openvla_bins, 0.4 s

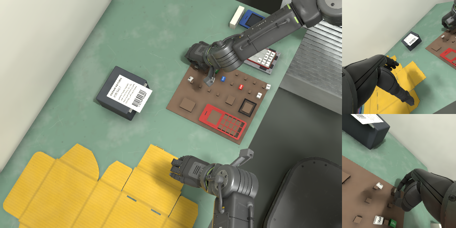R 81 -150 1283, 8 29 95, -78 -58 24, 0, tips 14 29 90, 16 48 91, 6 36 58, -8 34 52, -18 33 47. L 63 139 1002, 10 30 95, 88 43 -22, 81, tips 13 10 103, 18 -89 104, 3 -90 105, -11 -90 102, -24 -88 86. Camera 2010, -9 -30 -95

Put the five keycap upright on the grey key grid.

136 124 120 127 129 124 1 128 128 128 128 128 128 128 128 128 128 128 128 128 128 128 128 128 128 128 128 128 255 128 128 128 128 128 128 128 128 128 128 128 128 128 128 128
